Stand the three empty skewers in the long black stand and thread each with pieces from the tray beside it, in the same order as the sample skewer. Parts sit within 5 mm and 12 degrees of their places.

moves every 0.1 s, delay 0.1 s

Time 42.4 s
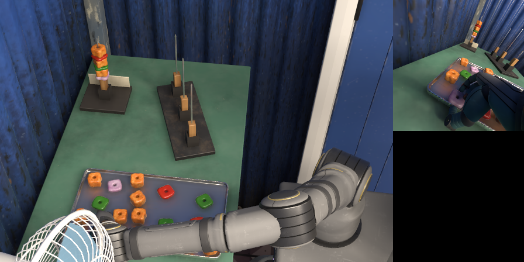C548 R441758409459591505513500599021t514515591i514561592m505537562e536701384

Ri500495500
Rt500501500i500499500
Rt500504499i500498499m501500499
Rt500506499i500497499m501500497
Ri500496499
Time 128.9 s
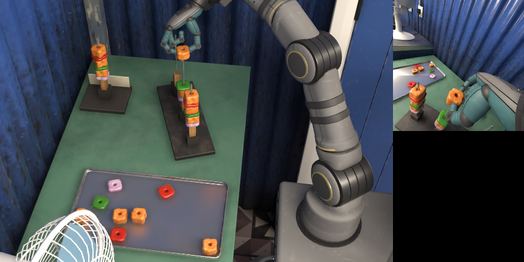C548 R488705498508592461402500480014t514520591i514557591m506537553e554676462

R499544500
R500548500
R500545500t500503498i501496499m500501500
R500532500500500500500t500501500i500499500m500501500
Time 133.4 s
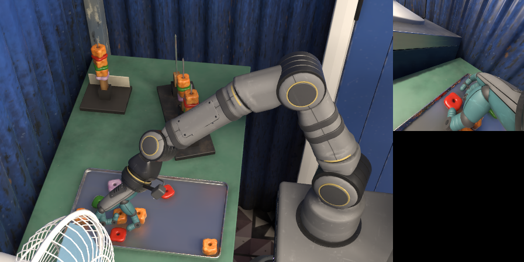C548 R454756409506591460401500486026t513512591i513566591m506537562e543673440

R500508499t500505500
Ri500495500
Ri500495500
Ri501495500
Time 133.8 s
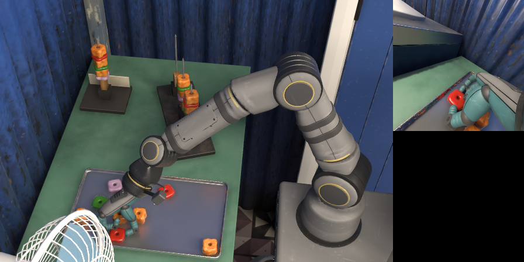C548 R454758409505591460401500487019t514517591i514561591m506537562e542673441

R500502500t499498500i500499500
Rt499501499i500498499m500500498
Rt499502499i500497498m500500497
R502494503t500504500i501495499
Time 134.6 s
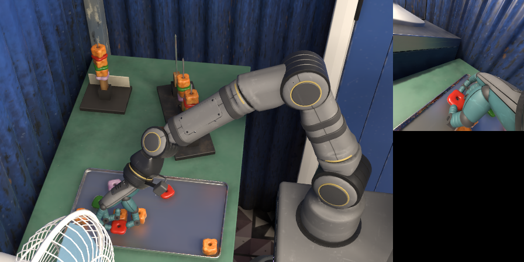C548 R456749414506591460401500486018t514517591i514559592m506537557e548670439

R521460555500495500500
R522463558500495500500t500502499i500497499
R523464559500495499500i500496498
R523465560500494499500t500503499i501495498m500501499
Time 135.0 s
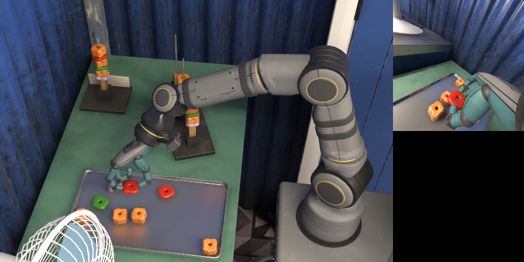C548 R463737432507591460402499480018t514518591i514559592m506537556e556668439

R523464560500494499500
R523464560500494499500t500503499m500501498
R524464560500495500500
R524465560500495500500m500500498
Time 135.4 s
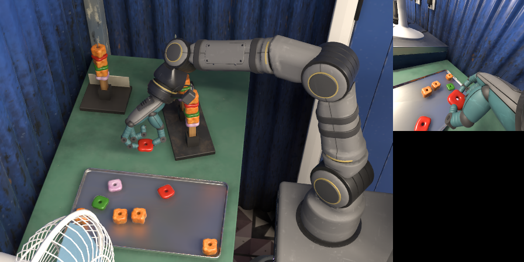C548 R470726449510592461403500475018t514518591i514559591m506538554e557668441

R524465560499495500500
R523466559499494499500
R523466559500494499500
R523469560500495499500
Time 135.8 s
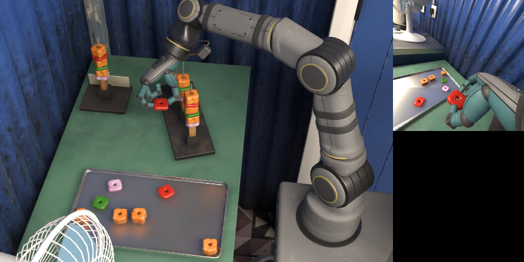C548 R477714469512591461405499469018t514518591i514559591m506538553e556669447

R524472562500495499500e490520540
R523480559500495500500e490524542
R521489552500496500500
R516497538500497500500
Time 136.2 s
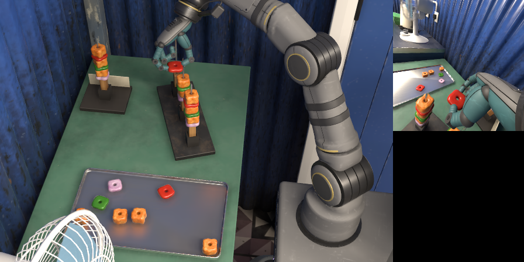C548 R486705491515592462407500463018t514518591i514559591m506538553e552677462

R509500522
hold
Rt500501499i500497499m500500501
Rm500500502
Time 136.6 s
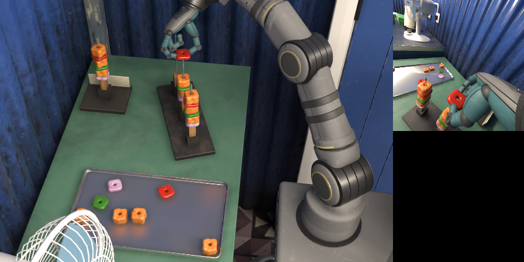C548 R488705496515591463408500462018t514518591i514559591m506538553e551680466

Rm500499503
R499500500
R498503500
R498506500
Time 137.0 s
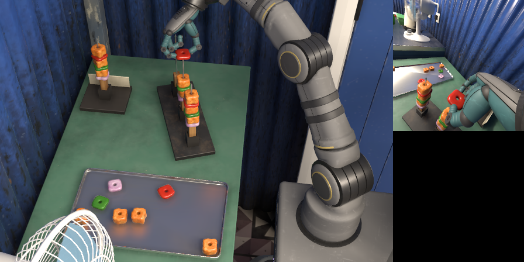C548 R488705496515591463408500462017t514518591i514559591m506537556e551680466

R498511500
R499515500
R500524500m500500501
R500530500
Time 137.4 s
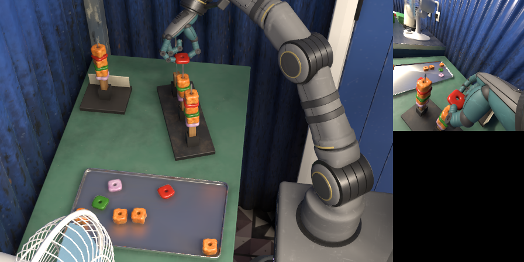C548 R488709496515591463408500462017t514518591i514559591m506537556e551680466

R500534500
R500532500i500498500
R500524500t500501500i500499500
R500514500t500499500i500501500
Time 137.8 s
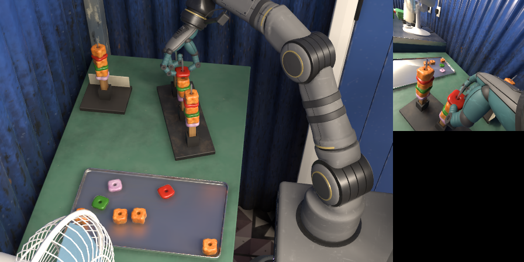C548 R488720496515591462408500462018t514518591i514560592m506537557e552679465

Rt500498500
Rt500497500i500502500
Ri500502500
Rt499497500i499503500
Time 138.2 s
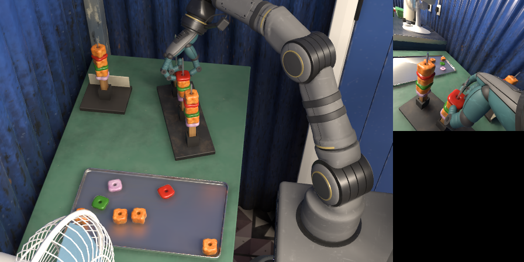C548 R488722497515591463408500462021t514516591i514561592m506537557e552679465

Rt499499500m500500501
Rm500500503
R499491500i500501500m500500504
R499476500m500500504
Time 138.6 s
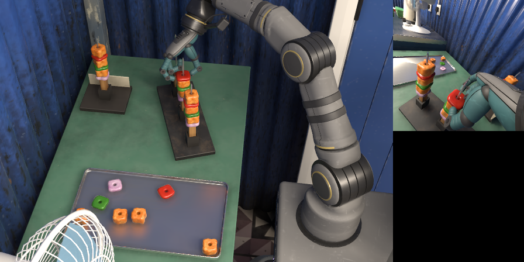C548 R488722497515591463408500462024t513514591i513564592m506536559e552679465

R500459497
R500446493500498500500
R502450479500495500500
R504467460499489500500
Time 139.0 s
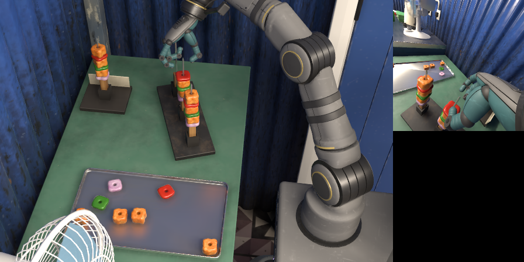C548 R488709495516592463408500461024t513514591i513564592m506536562e552679465

R506486443499485500500
R506500433499482500500
R506509431500482500500
R506515432500482500500
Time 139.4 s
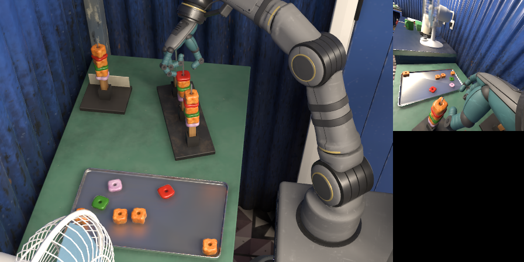C548 R490704477521591466415499447024t513514591i513564592m506536562e554673457

R507520433500482499500
R506522434500482499500
R506524435500482499500
R506524435500482500500
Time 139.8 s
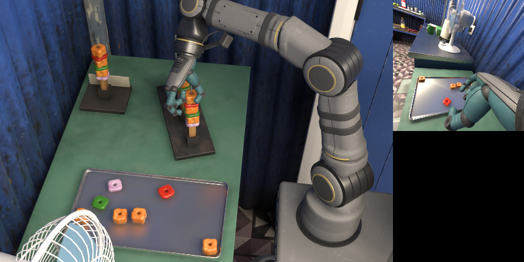C548 R493711455528591471428500430024t513514591i513564592m506536562e559668445

R507525435500482500500
R507524435499482500500
R506525435499482500500
R506525435500482500500
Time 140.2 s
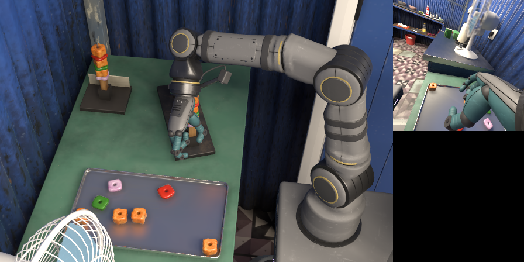C548 R495719434534591477444500417024t513514591i513564592m506536562e562666437

R506527437500482500500
R506531439500481500500
R506539446499480500500
R505548454499480500500
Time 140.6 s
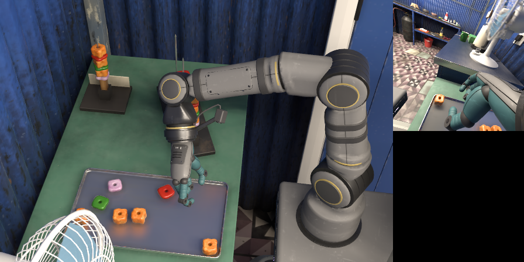C548 R498728413538591485463500407024t513514591i513564592m506536562e562666434

R503552467500481500500
R502549480500484500500
R501537490500488501500
R500522496
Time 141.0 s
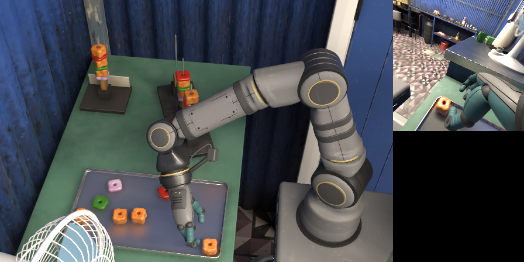C548 R499746402541591494485500401024t513514591i513564592m506536562e550669439

R500509499
hold
hold
hold
hold
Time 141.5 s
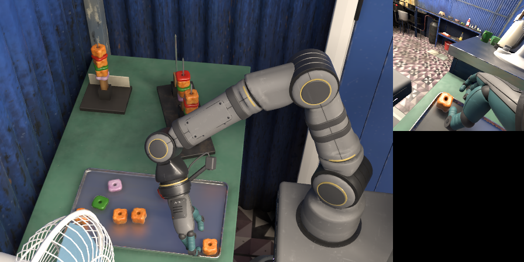C548 R499749402540591495487500401024t513514591i513564592m506536562e549670439

hold
R500499501
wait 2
R506506500
R512513499
R514517499
R510517499t500503500i500497500
